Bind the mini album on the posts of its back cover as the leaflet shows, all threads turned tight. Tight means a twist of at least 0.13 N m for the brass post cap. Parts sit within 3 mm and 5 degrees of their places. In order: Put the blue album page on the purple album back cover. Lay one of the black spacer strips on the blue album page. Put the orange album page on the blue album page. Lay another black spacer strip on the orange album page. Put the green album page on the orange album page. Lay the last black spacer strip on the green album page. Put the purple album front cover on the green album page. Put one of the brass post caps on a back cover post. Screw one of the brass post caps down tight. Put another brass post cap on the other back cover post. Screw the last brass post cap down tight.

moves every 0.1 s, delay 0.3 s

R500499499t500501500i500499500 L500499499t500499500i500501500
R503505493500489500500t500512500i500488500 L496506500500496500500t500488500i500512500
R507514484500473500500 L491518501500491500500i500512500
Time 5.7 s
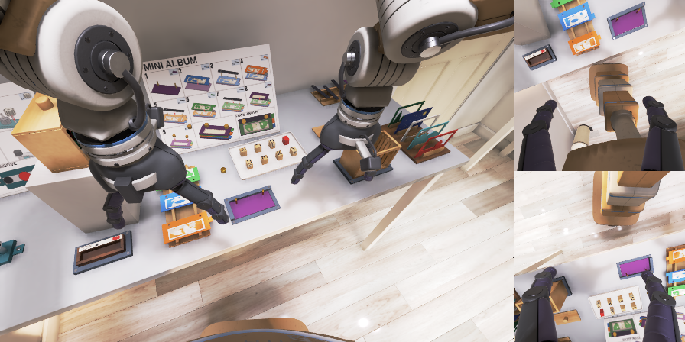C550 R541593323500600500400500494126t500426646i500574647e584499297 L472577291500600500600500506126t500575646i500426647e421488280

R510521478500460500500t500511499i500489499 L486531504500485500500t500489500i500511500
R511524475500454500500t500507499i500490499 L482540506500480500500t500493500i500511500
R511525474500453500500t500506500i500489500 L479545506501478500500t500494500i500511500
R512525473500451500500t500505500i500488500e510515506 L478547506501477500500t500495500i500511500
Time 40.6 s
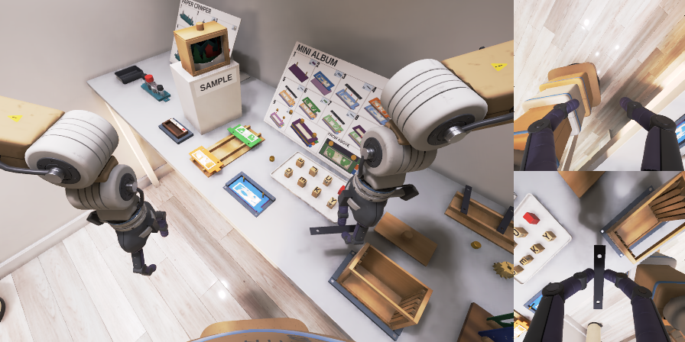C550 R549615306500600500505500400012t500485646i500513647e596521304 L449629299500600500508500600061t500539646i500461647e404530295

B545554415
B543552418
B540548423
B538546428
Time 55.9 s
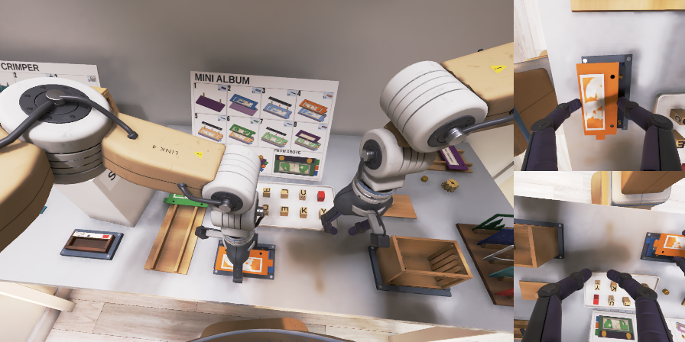C550 R549616305500600500400500503022t500480646i500519646e596522304 L495642299499600500508500600052t500534646i500466647e449545299

L500499502
L500499500500500499500
hold
hold
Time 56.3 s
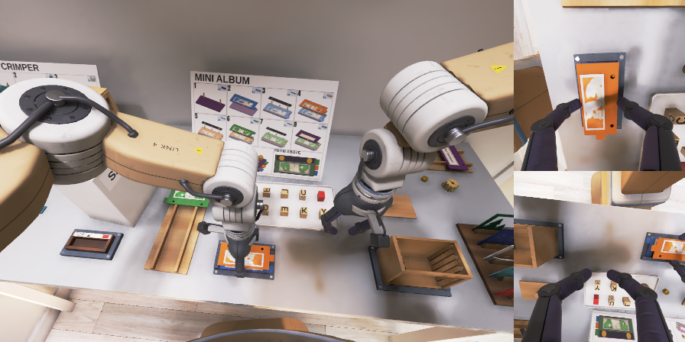C550 R549616305500600500400500503022t500480646i500519646e596522304 L496642301501600500508500600052t500534646i500466647e449545299

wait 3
L499499499
L499500499
L499501499
L499501499
L499501499
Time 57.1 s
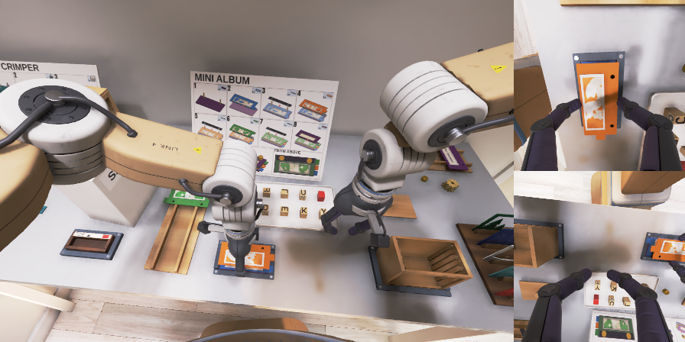C550 R549616305500600500400500503022t500480646i500519646e596522304 L496643302502600500508500600052t500534646i500466647e449545299

L499501499
L499501499
L499501499
L499501499
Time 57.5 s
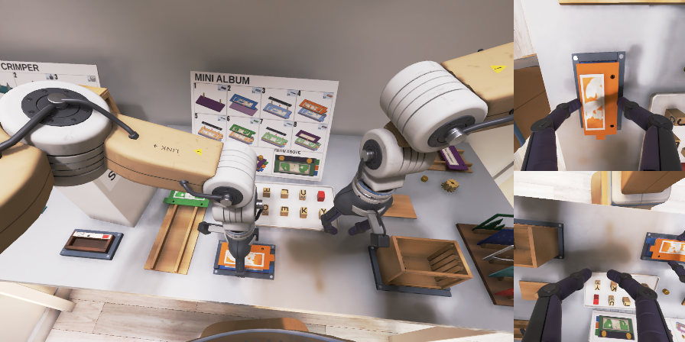C550 R549616305500600500400500503022t500480646i500519646e596522304 L496644302502600500508500600052t500534646i500466647e449546299

L499502499
L499502498
L499502498
L499501499
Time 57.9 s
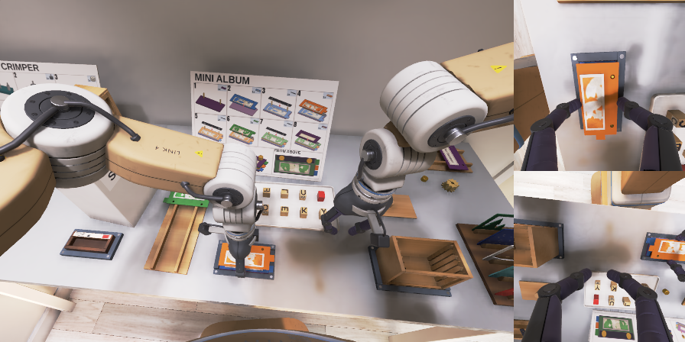C550 R549616305500600500400500503022t500480646i500519646e596522304 L496645302502600500508500600052t500534646i500466647e449546299

hold
hold
hold
Lt500497500i500504500
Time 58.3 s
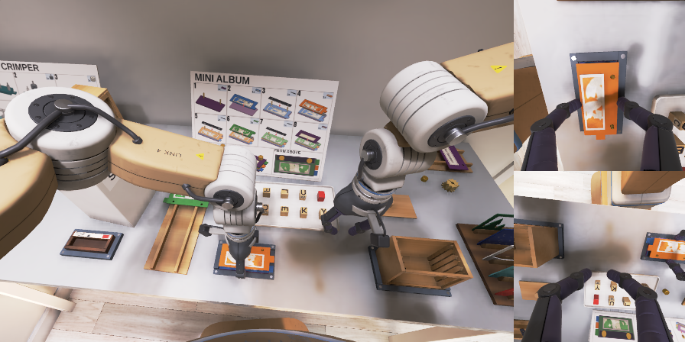C550 R549616305500600500400500503022t500480646i500519646e596522304 L496646302502600500508500600052t500534646i500466647e449547299

Lt500501500i500501500
Lt500502500i500498500
Lt500504500i500496500
hold
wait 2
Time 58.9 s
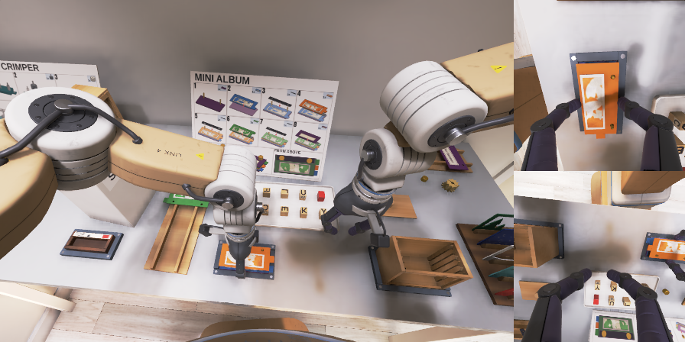C550 R549616305500600500400500503022t500480646i500519646e596522304 L496646302502600500508500600054t500536646i500465647e449547299

Lt500501500
L498492498
L497480498
L489474498500490500500
L477477498500474500500e475486505
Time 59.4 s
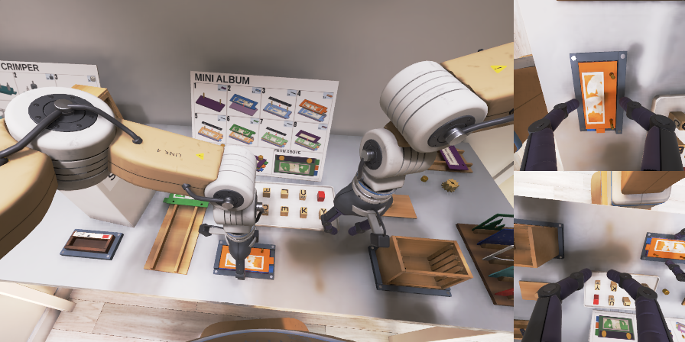C550 R549616305500600500400500503022t500480646i500519646e596522304 L496646302502600500508500600061t500539646i500461647e449547299

L467484497500461500500
R498498499 L461489497499456501500
L458491497499453501500e461493501
L458492496499452500500e463491500
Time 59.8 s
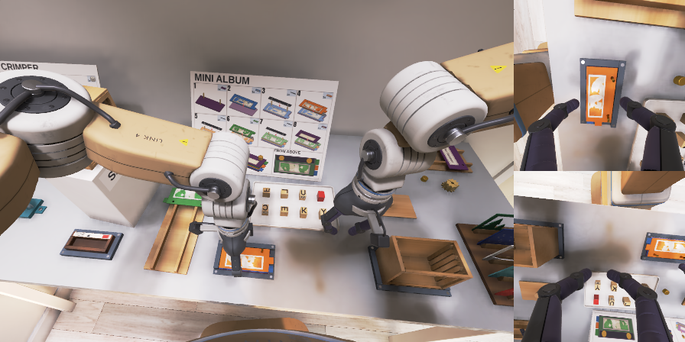C550 R549616305500600500400500503022t500480646i500519646e596522304 L491638301502600500491500600061t500539646i500461647e443542301

L458491496499452500500e460494497
L458491496499452501500e462491495
L459491496499453501500e464488493
L459492496499453501500e462492490
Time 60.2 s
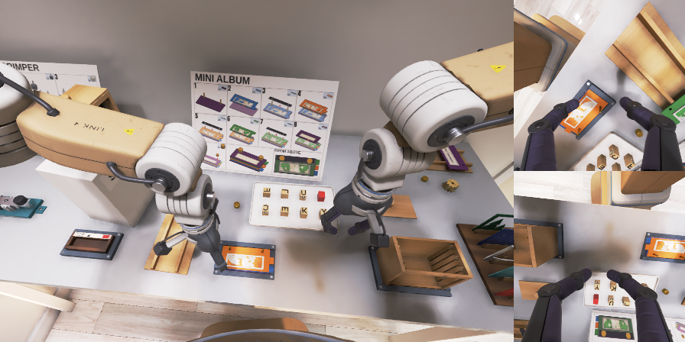C550 R549615305500600500400500503022t500480646i500519646e596522304 L475633300501600501433500574061t500539646i500461647e428539301

Re500500500 L464493497499458500500e465496489
L471495497499467500500
L482495498500479501500
L490497498500488501500
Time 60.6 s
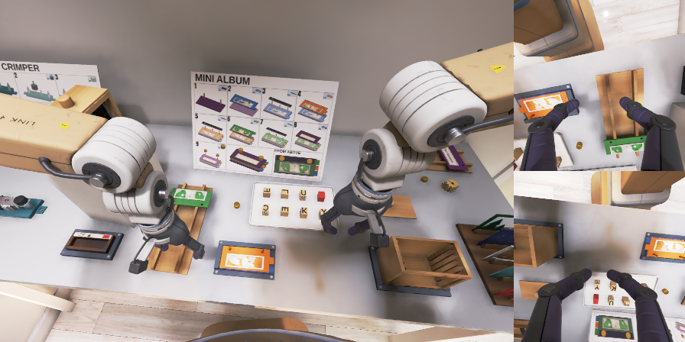C550 R549616305500600500400500503022t500480646i500519646e596522304 L458631299500600501401500515061t500539646i500461647e411536298

L495498499500494501500
hold
hold
L500498498500500500500
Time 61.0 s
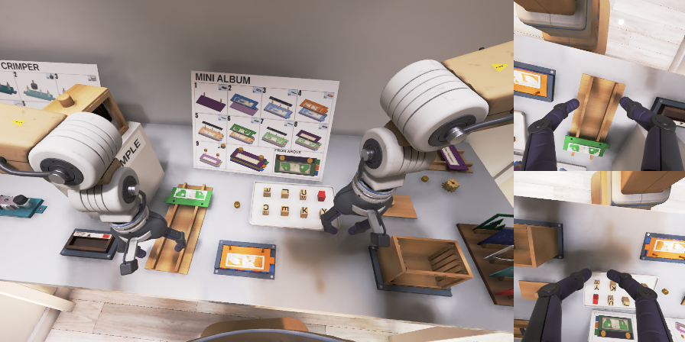C550 R549615305500600500400500503022t500480646i500519646e596521304 L450629299500600500402500480061t500539646i500461647e403535294

hold
hold
L501499499 B499499502
B496495509
B492489520
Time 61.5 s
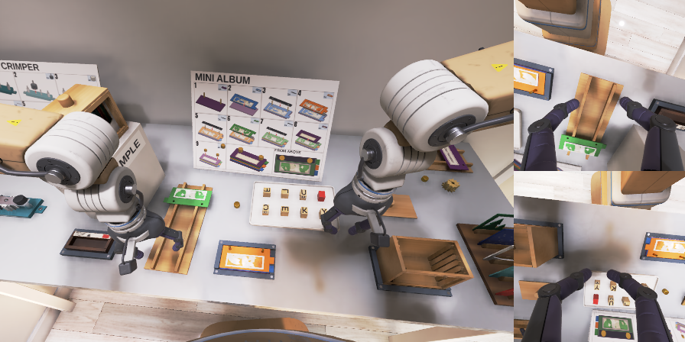C550 R549615305500600500400500503022t500480646i500519646e596521304 L449629298500600500403500478061t500539646i500461647e402535294

B489484530
B485478540
B481473550
B478468559
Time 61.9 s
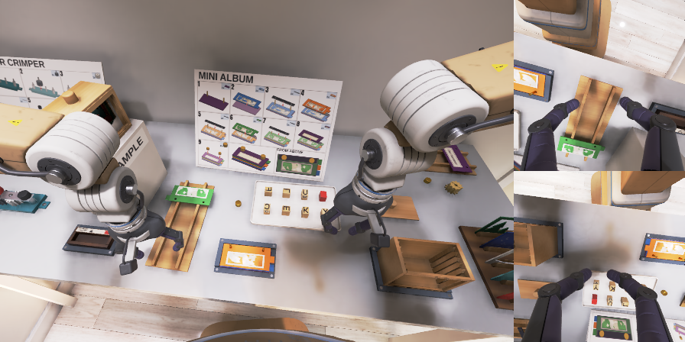C550 R549615304500600500400500503022t500480646i500519646e597521303 L449629298500600500403500478061t500539646i500461647e403535293

B475463567
B473460572
B472457577
B471455580
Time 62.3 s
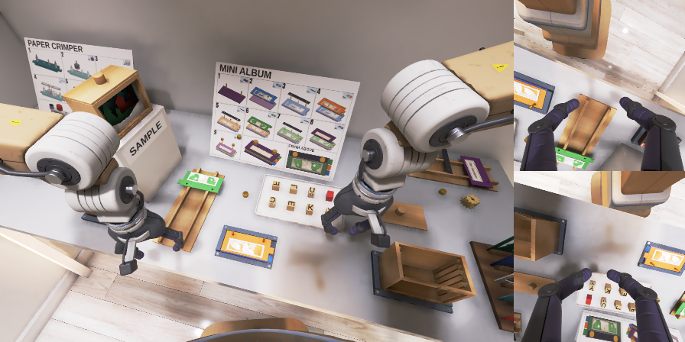C550 R549615304500600500400500503022t500480646i500519646e597521304 L449629298500600500402500478061t500539646i500461647e403535294

L500499500 B469453584
B469453585
B470453584
B471455580
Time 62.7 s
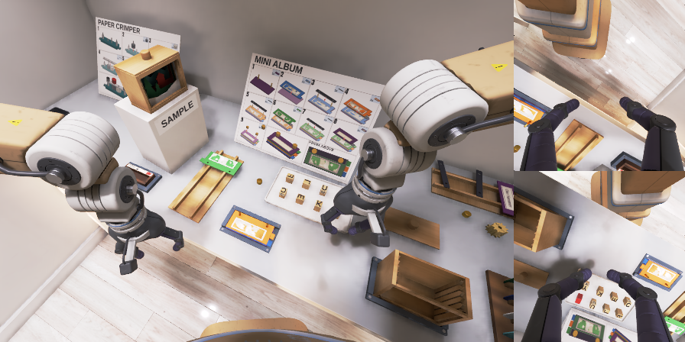C550 R549615305500600500400500503022t500480646i500519646e597521304 L449629299500600500402500478061t500539646i500461647e403535294

B472457577
B473460572
B476464566
B478467559
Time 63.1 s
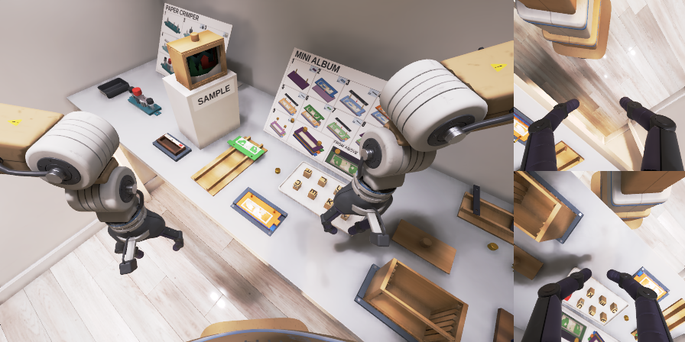C550 R549615305500600500400500503022t500480646i500519646e596521304 L449629299500600500402500478061t500539646i500461647e402535295

B481472550
B484478541
B488483531
B492489520
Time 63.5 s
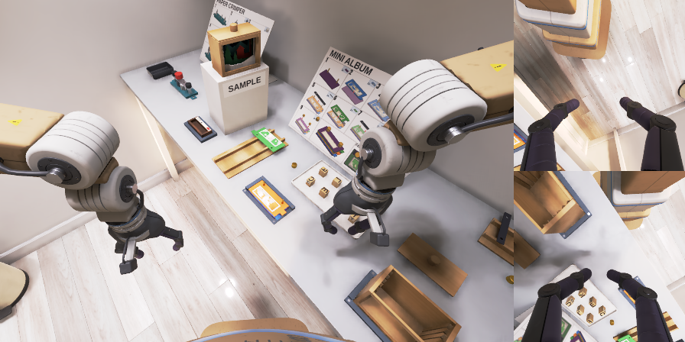C550 R549615305500600500400500503022t500480646i500519646e596521304 L449629299500600500402500478061t500539646i500461647e402535295

hold
hold
hold
R512501501500503500500 B500500500
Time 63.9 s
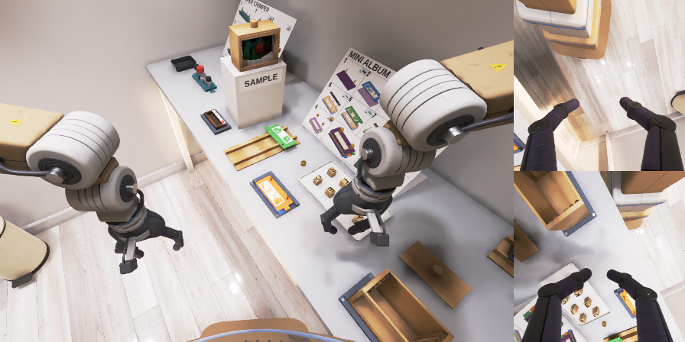C550 R549615305500600500400500503022t500480646i500519646e596521304 L449629299500600500402500478061t500539646i500461647e402535295

R528503504500505500500
R543505507500508500500
R550506510501509500500
R553507511501510500500
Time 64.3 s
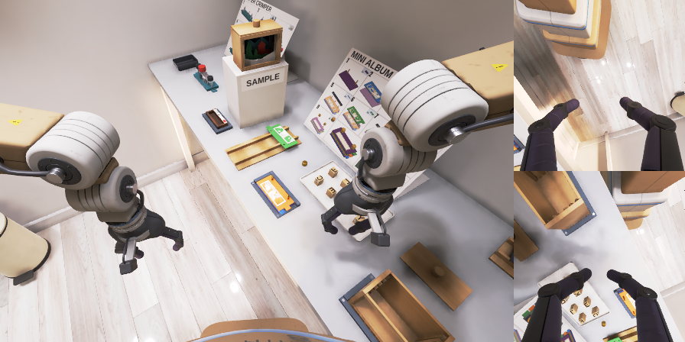C550 R551615305500600500400500504022t500480646i500519646e598522303 L449629299500600500403500478061t500539646i500461647e403535294

R553507511500510499500e537506475
R552506511500511499500e532506475
R552506510500511499500e529508475
R553507509501511499500e527508474
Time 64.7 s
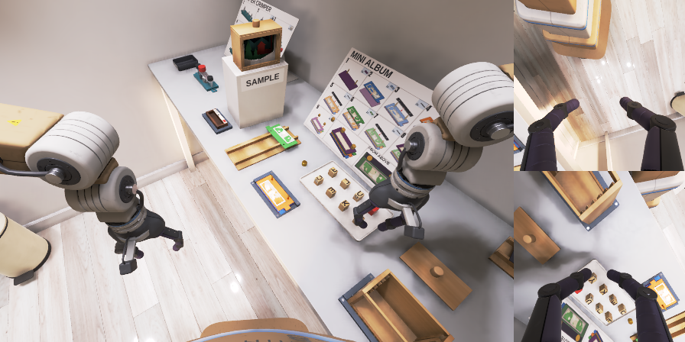C550 R569618310499600500401499517022t500480646i500519646e615525295 L449629299500600500402500478061t500539646i500461647e402535294

R553507508501510499500e522508476
R554507507501510499500e519507477
R554507505500511499500
R553507502500511499500
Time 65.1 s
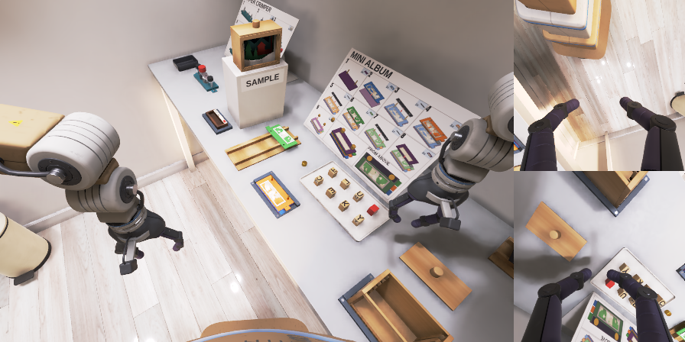C550 R591622314499600499405500532022t500480646i500519646e628528284 L449629299500600500402500478061t500539646i500461647e402535294

R552507500501510499500
R553508497501510499500
R553508495500511499500
R552508492500511499500
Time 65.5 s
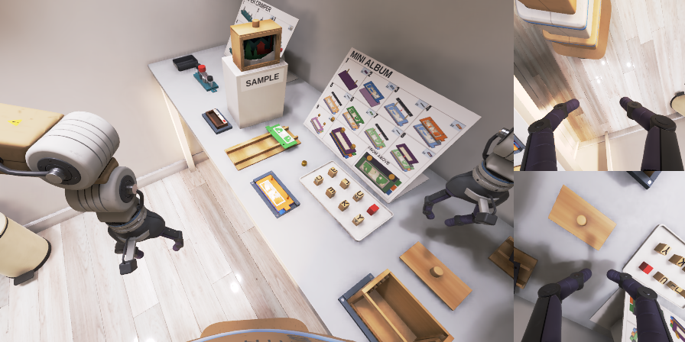C550 R614625317499600499411500545022t500480646i500519646e635532274 L449629299500600500402500478061t500539646i500461647e402535294

R551508490501510499500
R551508489501510499500
R551508488500510499500
R550507488500510499500
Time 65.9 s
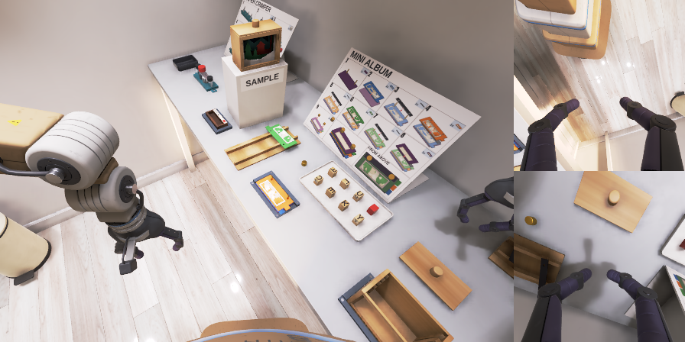C550 R636630315499600499419500559022t500480646i500519646e639535268 L449629299500600500402500478061t500539646i500461647e402535294

R547507489500509499500e495514510
R535505492501507499500e495514511
R522502494501505499500
R511500496
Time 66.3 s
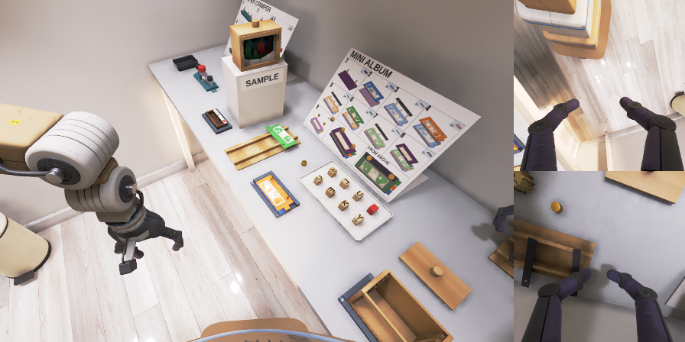C550 R658634311499600499428500570022t500480646i500519646e640538267 L448629299500600500402500478061t500539646i500461647e401535294

R505500497500501499500
hold
hold
hold
